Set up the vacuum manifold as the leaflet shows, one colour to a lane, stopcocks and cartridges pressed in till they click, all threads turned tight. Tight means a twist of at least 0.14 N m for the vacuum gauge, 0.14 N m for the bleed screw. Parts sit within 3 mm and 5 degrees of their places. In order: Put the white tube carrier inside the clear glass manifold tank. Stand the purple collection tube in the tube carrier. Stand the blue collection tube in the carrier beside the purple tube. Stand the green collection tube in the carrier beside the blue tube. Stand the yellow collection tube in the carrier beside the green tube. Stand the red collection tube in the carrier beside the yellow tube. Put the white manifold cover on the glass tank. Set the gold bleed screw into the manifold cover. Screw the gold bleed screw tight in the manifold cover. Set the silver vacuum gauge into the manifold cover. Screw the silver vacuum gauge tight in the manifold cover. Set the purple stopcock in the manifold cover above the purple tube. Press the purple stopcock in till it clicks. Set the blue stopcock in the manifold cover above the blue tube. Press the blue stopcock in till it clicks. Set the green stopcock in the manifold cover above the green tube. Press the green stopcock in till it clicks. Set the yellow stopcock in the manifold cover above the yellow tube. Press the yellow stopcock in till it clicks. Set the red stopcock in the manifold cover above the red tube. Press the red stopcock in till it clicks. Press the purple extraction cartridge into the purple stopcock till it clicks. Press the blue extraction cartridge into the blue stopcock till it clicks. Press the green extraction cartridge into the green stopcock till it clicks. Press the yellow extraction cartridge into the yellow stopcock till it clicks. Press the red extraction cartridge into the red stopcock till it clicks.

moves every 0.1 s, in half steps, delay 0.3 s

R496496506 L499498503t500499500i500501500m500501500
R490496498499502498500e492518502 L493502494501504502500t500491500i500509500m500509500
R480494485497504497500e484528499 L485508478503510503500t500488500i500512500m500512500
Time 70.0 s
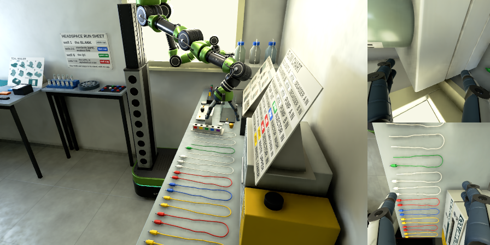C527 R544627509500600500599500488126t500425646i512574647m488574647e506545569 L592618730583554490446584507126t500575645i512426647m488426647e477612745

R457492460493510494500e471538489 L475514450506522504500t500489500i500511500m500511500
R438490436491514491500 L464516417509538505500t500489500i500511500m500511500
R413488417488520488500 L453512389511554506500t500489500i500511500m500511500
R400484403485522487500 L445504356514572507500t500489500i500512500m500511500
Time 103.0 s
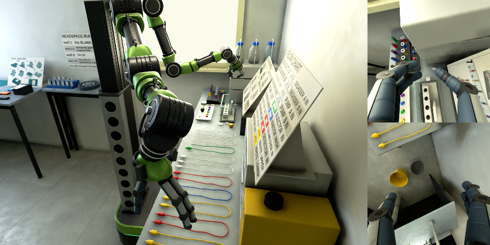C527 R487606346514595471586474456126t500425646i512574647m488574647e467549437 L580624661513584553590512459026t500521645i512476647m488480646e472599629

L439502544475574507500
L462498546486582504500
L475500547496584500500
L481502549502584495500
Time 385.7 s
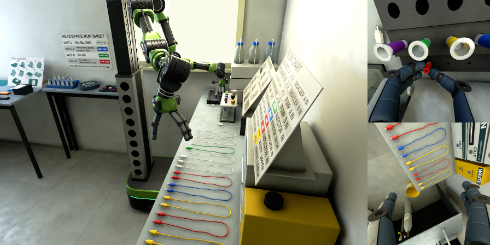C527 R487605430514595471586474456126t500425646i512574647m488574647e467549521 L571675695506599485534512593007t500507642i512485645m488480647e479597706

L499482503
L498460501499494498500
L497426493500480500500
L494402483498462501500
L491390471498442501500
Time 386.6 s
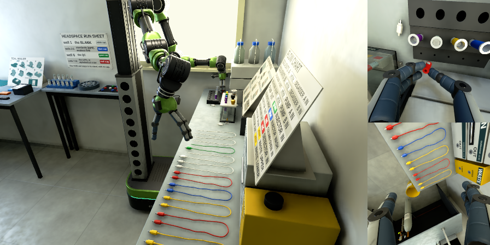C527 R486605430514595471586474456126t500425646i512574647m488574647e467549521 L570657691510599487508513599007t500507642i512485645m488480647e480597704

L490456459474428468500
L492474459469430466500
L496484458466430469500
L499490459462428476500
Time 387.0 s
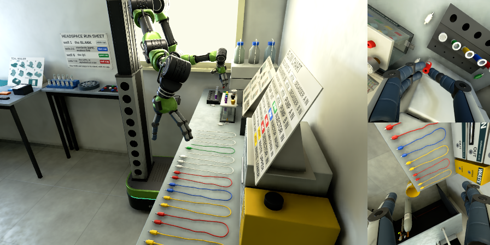C527 R487605430513595471586475456126t500425646i512574647m488574647e467549521 L569645684527595486469522592007t500507642i512485645m488480647e478597703

L502494462461426483500
L504498465462424489500
L505498467463422495500
L502500466465422501500
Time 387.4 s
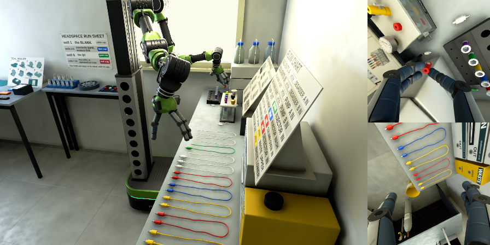C527 R486605430514595471586474456126t500425646i512574647m488574647e467549521 L570643677547586484442545568007t500507642i512485645m488480647e473599704

L499500465465422505500
L498498463467422511500
L498494461469422514500
L499490461472422520500
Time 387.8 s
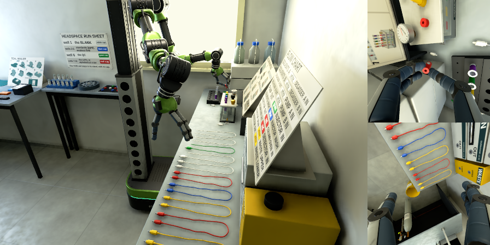C527 R487605430514595471586474456126t500425646i512574647m488574647e467549521 L571643671555583489422556529007t500507642i512485645m488480647e474598704

L501484460473422523500
L499486459478422528500
L497486460482424533500
L490486460486426537500
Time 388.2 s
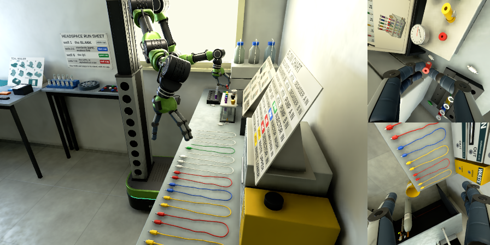C527 R487605430514595471586474456126t500425646i512574647m488574647e467549521 L571642665550587499414549484007t500507642i512485645m488480647e479597701

L490482463492426539500
L488476464496424539500
L490472465500424538500
L493474466501426530500
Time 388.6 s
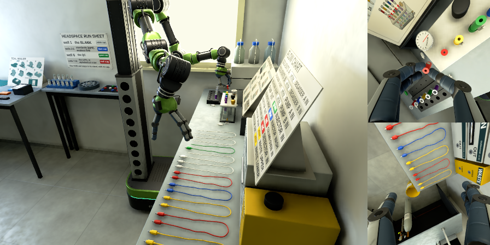C527 R487605430514595471586474456126t500425646i512574647m488574647e467549521 L570640658532595508422531446007t500507642i512485645m488480647e487594697

L496480467499432522500
L496490473500446513500
L498498481499460507500
L497504488499474503500
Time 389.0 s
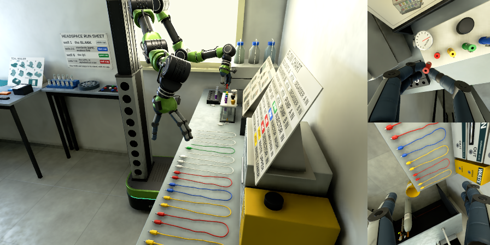C527 R487605430514595471586474456126t500425646i512574647m488574647e467549521 L569636652509598516446519418007t500507642i512485645m488480647e495590693

L497508495
L497508499499492498500
hold
hold
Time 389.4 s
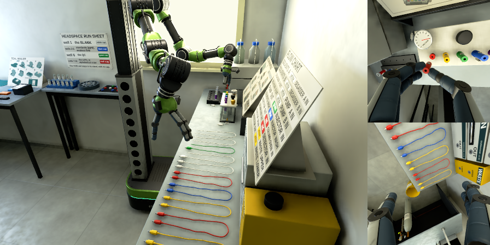C527 R487605430514595471586474456126t500425646i512574647m488574647e467549522 L569637649502598517461517409007t500507642i512485645m488480647e496589692

hold
L497498503500500500500
hold
hold
hold
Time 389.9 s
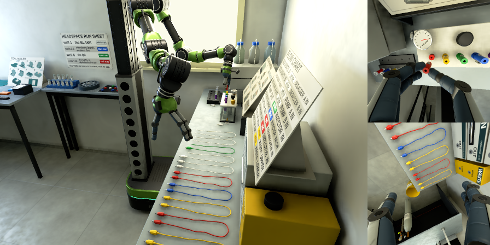C527 R487605430514595471586474456126t500425646i512574647m488574647e467549521 L569637649503598517463517409007t500507642i512485645m488480647e495589692

hold
L503504497503492501500
L506510493507482501500
L509518491508478503500
L509520491508478503500
L506520495505484502500
L503518497504490500500
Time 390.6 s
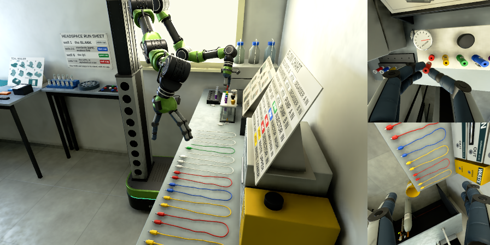C527 R487605430514595471586474456126t500425646i512574647m488574647e467549521 L569638648501598519467519407007t500507642i512485645m488480647e496589692

L498514501502494499500
L497510503
L495506504
L497504503
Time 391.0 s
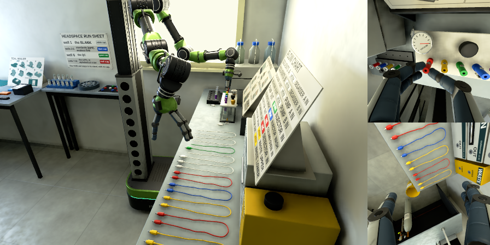C527 R487605430514595471586474456126t500425646i512574647m488574647e467549522 L571642647498597523476522405007t500507642i512485645m488480647e498587690

L497504503
L497504503
L497506503
L497506503
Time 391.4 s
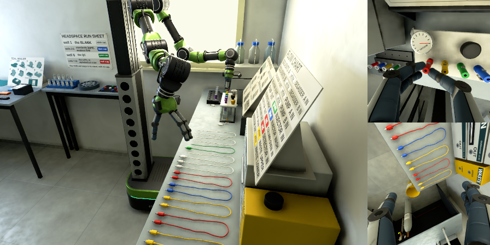C527 R486605430514595471586474456126t500425646i512574647m488574647e467549521 L570643647498597523476522405007t500507642i512485645m488480647e498588690

L497508503
L498508501
hold
hold
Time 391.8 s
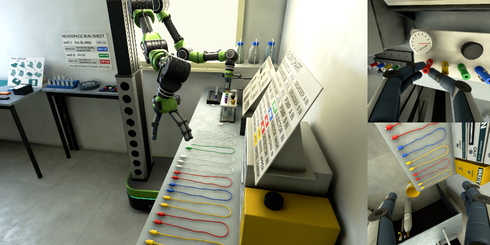C527 R487605430514595471586474456126t500425646i512574647m488574647e467549521 L570644648498597523476522405007t500507642i512485645m488480647e498588690

Lt500496499
hold
hold
Lt500504499i500496500
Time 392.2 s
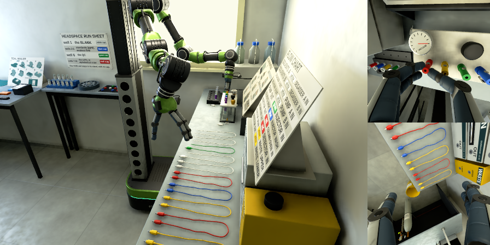C527 R486605431514595471586474456126t500425646i512574647m488574647e467549521 L570645647498597522476521405006t500506641i512485645m488480647e498588690

Li500497499
Li500497499
Lt500505499i500497499
Lt500507501
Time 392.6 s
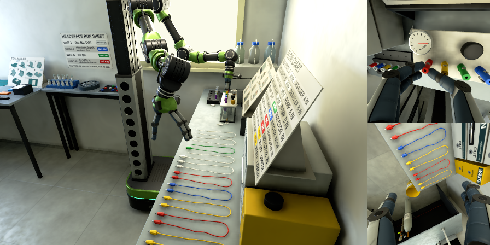C527 R487605431514595471586474456126t500425646i512574647m488574647e467549521 L570645648498597522476521405008t500506640i512482645m488480647e498588690

Lt500509503i500500501
L498500501t500509504
Li500502501
hold
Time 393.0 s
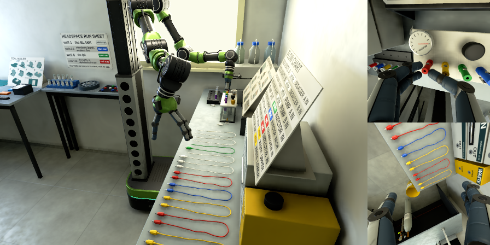C527 R487605431514595471586474456126t500425646i512574647m488574647e467549521 L570645648498597523476521405011t500507638i512480644m488480647e498588690

Lt500507504
Lt500506503
Lt500505503
Lt500505503
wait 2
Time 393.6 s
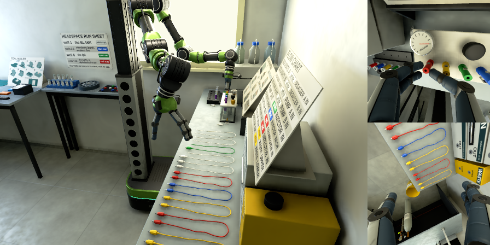C527 R486605431514595471586474456126t500425646i512574647m488574647e467549521 L570645648498597522476521405010t500508640i512481645m488480647e498588690

Lt500508504
L498496501496500500500t500511505
L499484503485500500500t500514506
L500476509471500500500t500515506
L506472517459500501500t500513504
L508476527454500501500t500506500
L514484535459498501500t500496496
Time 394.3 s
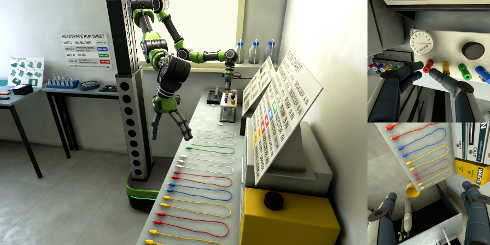C527 R487605431514595471586474456126t500425646i512574647m488574647e467549521 L570644648498598518476517404015t500513643i512481645m488480647e497589692

L511492533468498502500t500492497
L506498523t500494500i500501501
L503502512491500500500
L500504504t500500502
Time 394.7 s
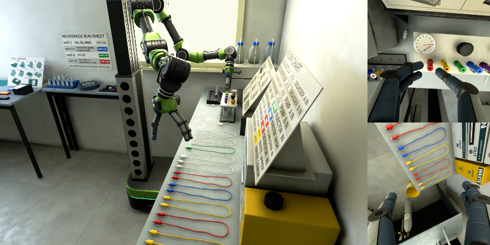C527 R486605430514595471586474456126t500425646i512574647m488574647e467549521 L572640651498600496476495403021t500519644i512481645m488480647e495591699

L498506501
L496508502
L497512503t500501501
L497518503
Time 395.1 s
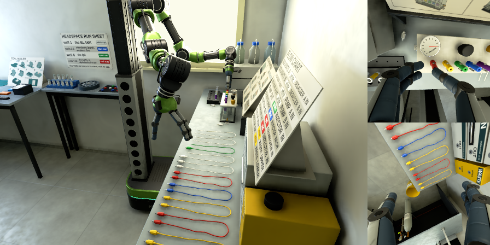C527 R487605430514595471586474456126t500425646i512574647m488574647e467549521 L573641653498599490477489403017t500515645i512482646m488480647e495591700

L497524503t500503502
L497530503t500504503
L498534505t500506503
L498536505t500507504
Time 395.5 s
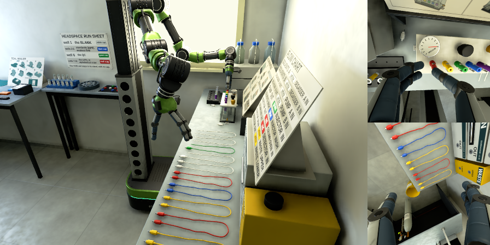C527 R486605430514595471586474456126t500425646i512574647m488574647e467549521 L573641653498599489476489403016t500514645i512482646m488480647e495591700

L498536505t500509505
Lt500510505
Lt500512506
Lt500514506
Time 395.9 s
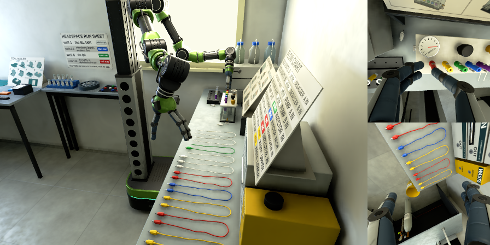C527 R486605431514595471586474456126t500425646i512574647m488574647e467549521 L573641652498599488476488404016t500514644i512482646m488480647e496590700

Lt500515506
Lt500515505
L496536502t500507500i500497500
L496522502t500510499i500496500m500498500
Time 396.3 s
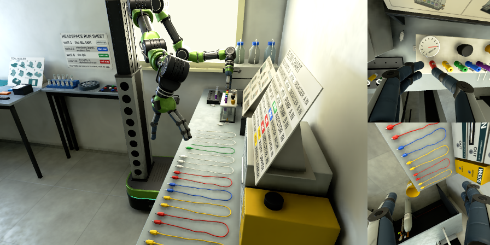C527 R486605431514595471586474456126t500425646i512574647m488574647e467549521 L573641653498599487476487404017t500515646i512482646m488480647e496590700

L494502501506502499500t500511499
L485480505508520494500t500512501m500499500
L475462507509540487500t500512503
L466458513509562481500t500505502
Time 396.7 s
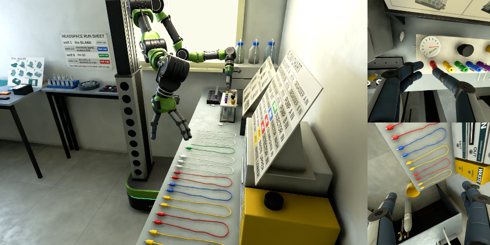C527 R486605431514595471586474456126t500425646i512574647m488574647e467549521 L573642653498599488476487404020t500516643i512480646m488479647e495591700

L467470520508574474500t500498501
L480492524505576467500t500496500
L496512524500574458500t500496500
L504522522501572453500
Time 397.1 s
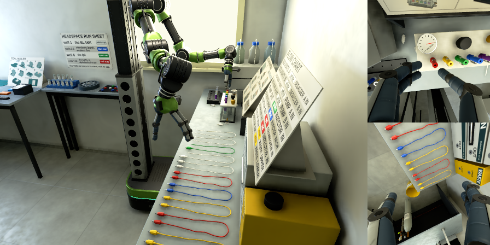C527 R487605430513595471586475456126t500425646i512574647m488574647e467549521 L570637654502600492455494411032t500528646i512478646m488478647e493592699

L503526521503570450500
L499522518511570448500
L493520519517570450500
L490514522522572452500
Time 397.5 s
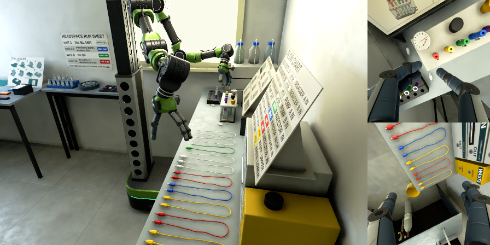C527 R486605430514595471586474456126t500425646i512574647m488574647e467549521 L569639657521597489424510436028t500524646i512478646m488478647e488594701

L490512527525574458500
L492508530528574461500
L495506531531574466500
L495504533535576471500
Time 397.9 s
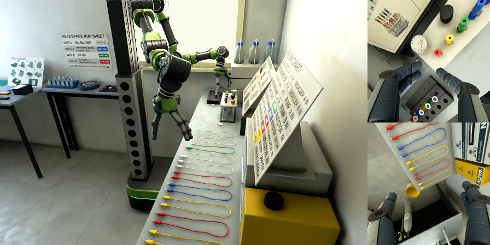C527 R486605430514595471586474456126t500425646i512574647m488574647e467549521 L569642660542590485412537471028t500523646i512478646m488478647e479597702

L495502533537576476500
L493498532539576480500
L493496532542576485500
L495492531542576491500
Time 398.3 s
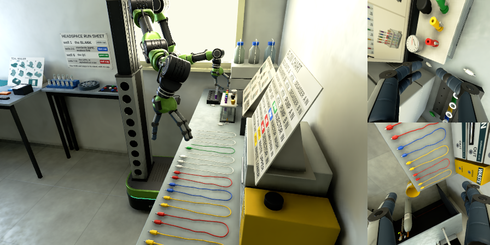C527 R487605430514595471586474456126t500425646i512574647m488574647e467549521 L569643664551584481416553509028t500523646i512478646m488478647e475598703

L495492531544576495500
L494488529547576501500
L494486529548574504500
L493482528549572510500
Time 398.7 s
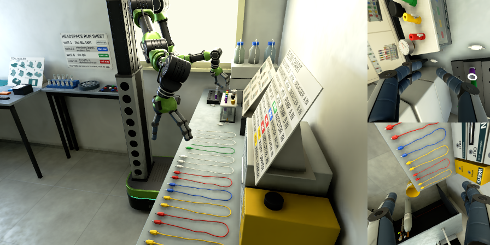C527 R487605430514595471586474456126t500425646i512574647m488574647e467549521 L568642669550584478434553553028t500523646i512478646m488478647e473599704

L490482527549570515500
L489480525549570521500
L484482523548568528500
L479484521545568534500
